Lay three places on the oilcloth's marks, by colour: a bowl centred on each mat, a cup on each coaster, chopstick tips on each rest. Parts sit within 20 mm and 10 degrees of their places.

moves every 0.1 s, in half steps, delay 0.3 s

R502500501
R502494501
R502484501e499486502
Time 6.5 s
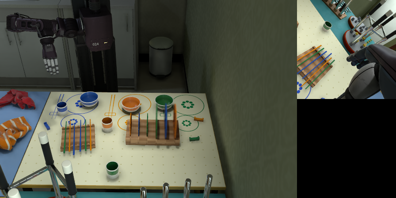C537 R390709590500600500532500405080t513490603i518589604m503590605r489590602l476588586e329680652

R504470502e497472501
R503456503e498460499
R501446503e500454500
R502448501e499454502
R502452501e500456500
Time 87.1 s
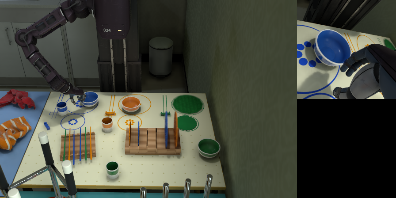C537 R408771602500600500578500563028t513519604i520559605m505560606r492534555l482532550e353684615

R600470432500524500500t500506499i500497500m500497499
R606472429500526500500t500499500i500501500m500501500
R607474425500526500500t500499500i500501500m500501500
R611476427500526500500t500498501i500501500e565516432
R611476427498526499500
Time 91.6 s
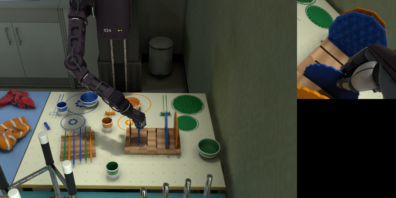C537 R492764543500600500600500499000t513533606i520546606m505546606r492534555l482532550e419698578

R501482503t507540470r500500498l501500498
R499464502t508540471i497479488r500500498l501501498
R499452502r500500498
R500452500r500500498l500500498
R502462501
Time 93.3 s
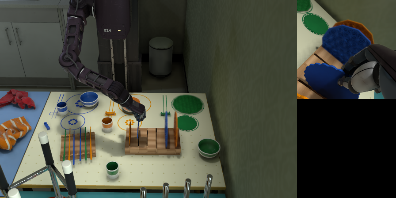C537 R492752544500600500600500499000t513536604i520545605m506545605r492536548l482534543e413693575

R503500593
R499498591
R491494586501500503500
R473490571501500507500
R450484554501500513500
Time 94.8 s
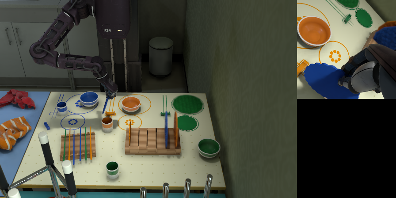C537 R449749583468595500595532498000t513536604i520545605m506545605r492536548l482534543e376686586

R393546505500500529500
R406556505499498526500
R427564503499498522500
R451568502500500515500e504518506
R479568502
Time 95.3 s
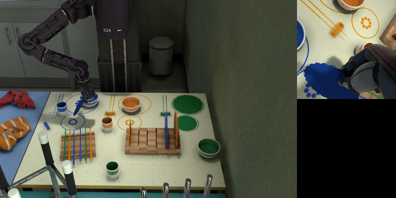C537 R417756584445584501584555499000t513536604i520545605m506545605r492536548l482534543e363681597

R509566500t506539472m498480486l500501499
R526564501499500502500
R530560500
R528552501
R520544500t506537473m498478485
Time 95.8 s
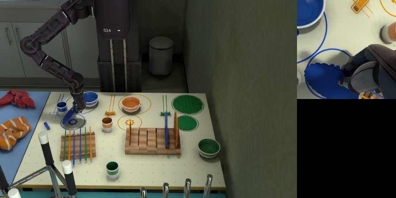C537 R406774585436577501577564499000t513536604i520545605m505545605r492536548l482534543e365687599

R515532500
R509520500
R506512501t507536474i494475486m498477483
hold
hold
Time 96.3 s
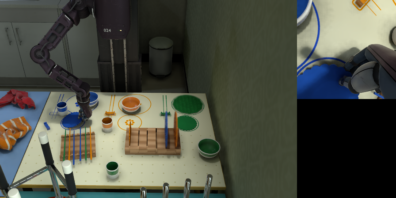C537 R411786585434575501575566499000t512537603i520548605m505546606r492536547l482535542e373696596

hold
R502502501501500492500t503521490i497487495m499487493
R502500501500500489500t500501500i500499500m500499500
R502500501500498485500t500498500i500502500m500502500
R502498501501498478500t500496500i499502499m500504499
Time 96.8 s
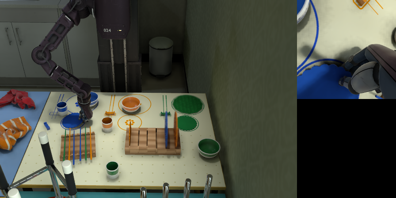C537 R412788585434575501575566498000t512537603i521548605m505546606r492536547l482535542e374697596

R500496500501500474500t500489500i499507499m500509498r500500501l500499501
R500496500501500472500t501483500i499512499m500514498r500499504l500498504
R499496502500500471500t501483500i499512499m500510499r500499503l500499503
R502496501500500476500t500493500i500505500m500504500r500497503l501498503
R511498500500500500500m500499500r500498503l501499504
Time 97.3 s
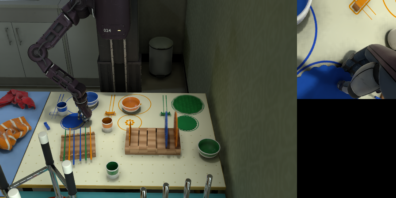C537 R412788585447585501585553499014t512528604i520556605m505554605r492536548l482534543e370695599

R520498500501500522500t500502501i500496501
R527484499500500509500i500496500r500500502
R526468501498502484500e485480500
R510450507498510475500r500500501l500500501
R494442513498516479500
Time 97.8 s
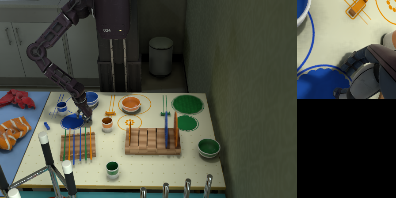C537 R415787585450587501587550499030t512518604i520561605m505560605r492533553l482532549e369695600

R494458508499512487500r500501501
R498484504
hold
hold
R468480519498522490500t500488500i500512500m500512500
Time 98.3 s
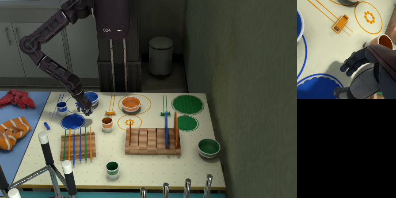C537 R416776586465594503593535491028t513519605i520560605m505560605r492533555l482532550e361688604

R429460537496546479500t500476500i500524500m500523500
R401458550491560470500i500521500
R399468551487562470500m500512500
R424482539490546478500
R457492523494526489500
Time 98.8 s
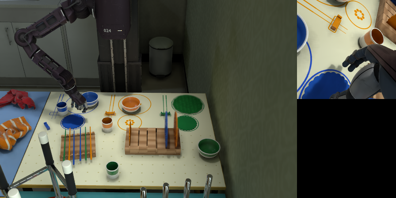C537 R407771591476597507592525471062t512502606i520577606m505577606r492534555l482532550e353682613

R475498511496516494500
R480500511496514494500
R476500514496516494500
R478498514495516496500
R477498512495514496500
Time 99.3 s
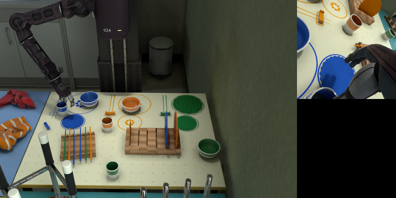C537 R392768598493600505581509442076t512495605i520583605m505584605r492534555l482532550e344670633

R482500512496512494500
R483502508497510497500
R485502509497510497500
R486502507496508498500
R491500505498506499500
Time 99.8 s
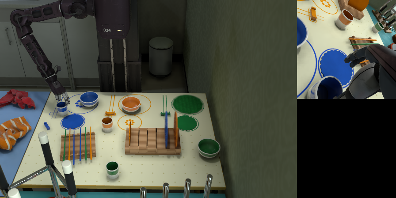C537 R387768602499600502573502432076t512495605i520583605m505584605r492534555l482532550e343669641

hold
hold
hold
hold
R502516501
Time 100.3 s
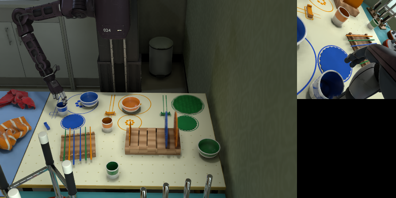C537 R384768603500600500570500428076t512495605i520583605m505584605r492534555l482532550e343669646

R502532501
R503542499500502500500
R503544499
R504540500500502500500
R504534500
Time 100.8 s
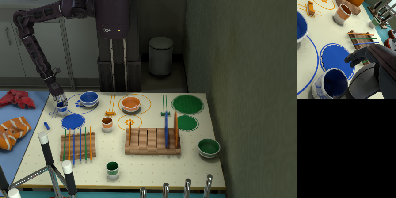C537 R384772603500600500570500428076t512495605i520583605m505584605r492534555l482532550e344672646

R503524499
R501516498
hold
R502502501
hold
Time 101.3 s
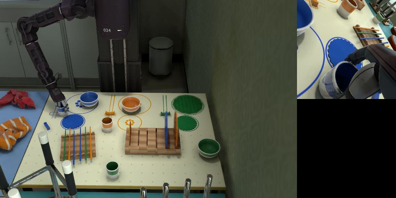C537 R384781603500600500569500427076t512495605i520583605m505584605r492534555l482532550e347681647

hold
Rt500504500i500495500m500496500
R503500499500498500500
Ri500495500m500496500
R501498498500498500500t500503500i500495500m500495500
Rt500503500i500495500
Rt500503500i500495500m500495500
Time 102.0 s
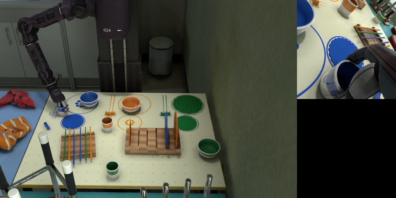C537 R384782603500600500569500428069t513498605i520579605m505581605r492534555l482532550e347682647

Rt500503500i500495500m500495500
Rt500503500i500495500m500495500
Rt500503500i500495500m500495500
R502498501t500503500i500495500m500495500
R502484501t500500499i499500500m500495500
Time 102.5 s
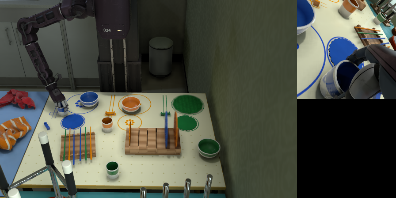C537 R384782603500600500570500428058t513502605i520571605m505574605r492534555l482532550e347682646

R503470499t500498500i500501500m500495500
R503462499t500505500i500497500m500498499
R503460499t501516500i500492499m500495498r500500498l500501498
R503468499t501526497i499488498m500491497l501500498
R503478499500498500500t501525497i499488498m500489497r500500497l501500498
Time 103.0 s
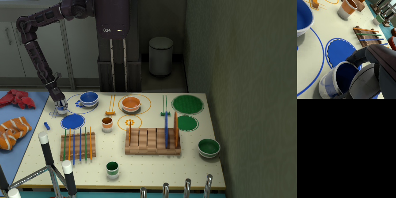C537 R384779603500600500570500428053t513502604i520568605m505567606r492534555l482532550e346679646

Rt501526496i499486498m500487497l501500498
Rr500500498
Ri498486498r500500498l500500498
Rr500500498l500500498
R504498495500504500500
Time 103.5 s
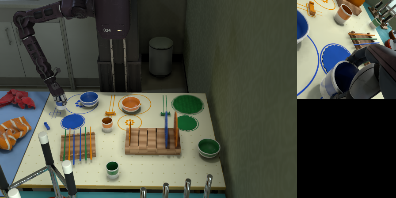C537 R384772603500600500570500429048t512506605i521567605m505567605r492534552l483533547e344673646

R522490475500520500500t502525497r499500498l500500498
R543486453500538500500
R558490434500552500500
R565502426500558500500
R556522437500550500500r500501499l500501499
R542538455499536502500
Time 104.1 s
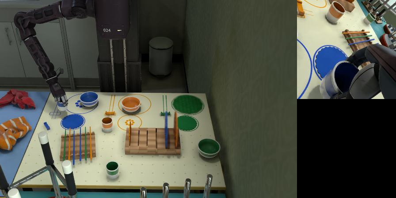C537 R388771598500600500560500420048t512506604i520566605m505567605r492533549l482533544e345676647

R522544475499520502500
R509540491
R503528499500502500500
R502516501r500501499l500501500
hold
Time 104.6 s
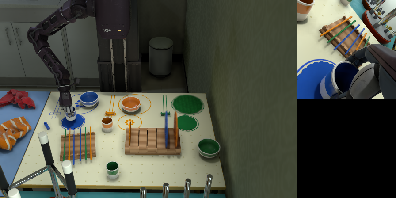C537 R400777584500600500525500403048t512505605i520566605m505567605r492534548l482534543e356698650

hold
Rt502520498i499490498m500491498r500501500
R501500498t500507500i500497500m500497500r500500501
R500498500t500499500i500501500m500501500r500499500
R502494501t500497500i500503500m500503500
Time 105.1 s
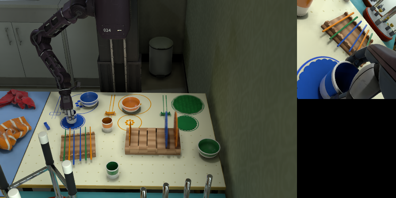C537 R401781584500600500525500403049t512505604i520566605m505567605r492535547l482535543e359701650

R502482501t500495500i500505500m500505500
R501468498502502501500t500487499i500517500m500517500r500500503l500499503
R493458495508508501500t500490500i500514500m500514500r500499503
R488454493512514503500t500497500r500499506l501499505
R492470494510510502500
Rl501499503
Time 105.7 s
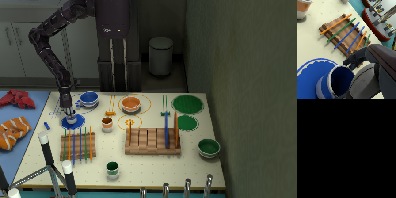C537 R400776584500600501523501403072t512494604i520580606m505579606r492534549l481534545e357699650

Rt500501500r500500502
hold
R499498497502504501500t500506500i500494500m501494500r500501501l500500501
R483492490516520503500t500512500i500488500m501488500
R464488482530538502500t500512500i500489500m500488500
R450494476535552500500t500511500i500489500m500488500
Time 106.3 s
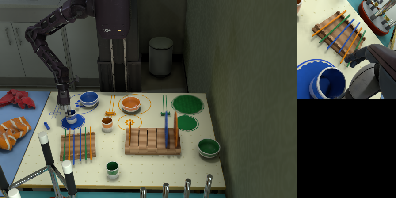C537 R398771584499600507518507402076t512495604i520584605m505584605r492533555l482533549e354695647

R441504476529562498500t500511500i500489500m500488500
R438512477516568498500t500503500i500499500m500499500e506508485
R435516480502568501500t501511499i499495500m500496499r500500499l500500499
R438518482487566510500t500503500i500496500m500497500r500500501l501500500
R443522486478564516500t500501500i500498500m500498500r500500501l500500501
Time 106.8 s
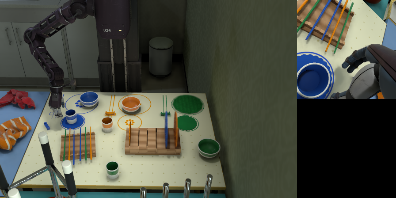C537 R388770580506596528483529406043t512511605i520566606m505566605r492534555l482533550e354695641

R453522488472558523500t500508499i500494499m500495499r500500499l500500499
R463522490473550525500t500501500i500499500m500499500r499500500l499500500
R475518491481536522500t500499500l501500500
R487512494488522517500i500502500r500500501l500500501
R495506498493510510500
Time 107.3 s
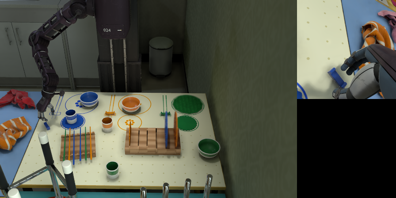C537 R373775575511599511431516430031t513518604i520562605m505562605r492534555l482533550e359702644

hold
hold
hold
hold
hold
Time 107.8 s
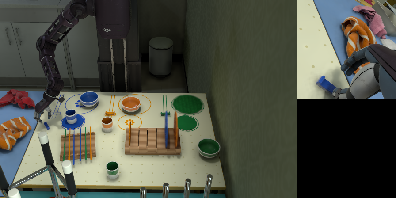C537 R368778573500600500417500444032t513517604i520562605m505562605r492534556l482533550e366709646

R503500497
hold
R503498499
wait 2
R504518502
R504536502500502500500
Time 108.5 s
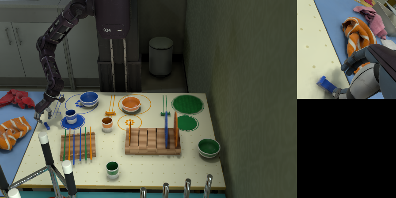C537 R368778573500600500418500443032t513517604i520562605m505562605r492534556l482533550e366709646

R504544502500504500500
R504544502
R502532501500502500500
R500520500
R503510499
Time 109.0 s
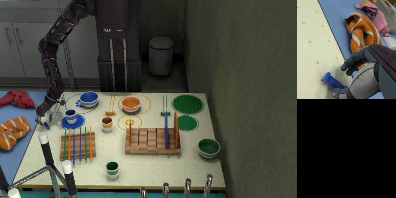C537 R369784574500600500417500445032t513517604i520562605m505562605r492534556l482533550e369712645

hold
hold
hold
Rt500505500i500495500m500495500
R500500500500498500500
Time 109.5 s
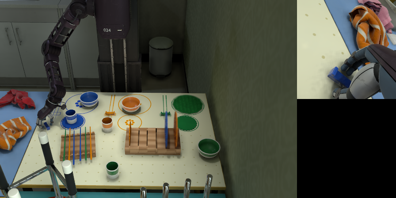C537 R369790574500600500416500445032t513517604i520562605m505562605r492534556l482533550e372714645

R500500500500496500500t500505500i500495500m500495500
Rt500504500i500495500m500495500
Rt500504500i500495500m500495500
Rt500504500i500495500m500495500
Rt500504500i500495500m500495500
Rt499500500i500495500m500495500
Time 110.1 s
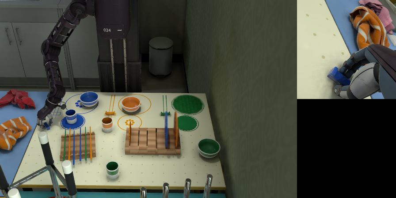C537 R369790574500600500417500444018t513523604i520555605m505554605r492534556l482533550e371714645

Rt500504499i500498499m500498499
R502496501t501512496i499496498m499496497r500500498l501500498e492496499
R502484501t502519493i499494497m499494496e485490500
R503468499t502519493i498493497m499493496r500500497l501500498
R503462499t502517494i498492497m500492496l501500498
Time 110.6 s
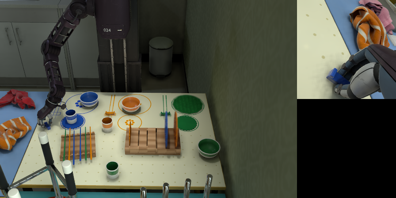C537 R369790574500600500417500444013t512524605i520550605m506550606r492534556l482533550e371714645

R502462501i498491497r500500498
R502468501m500492497r500500498l500500498
R501478498i499491497r500500498l500500498
R501490498
Rr500500498l500500498
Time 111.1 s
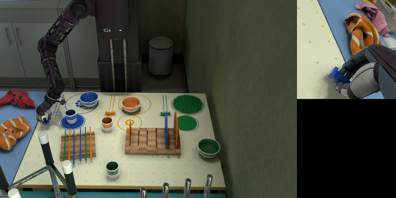C537 R369782574500600500417500444011t513527604i519551605m505551605r492534552l483533547e367711646

hold
hold
R505492518500480500500r500501498l500501499
R507486538499460502500
R509484554500446500500
R511488564500438500500e443418534
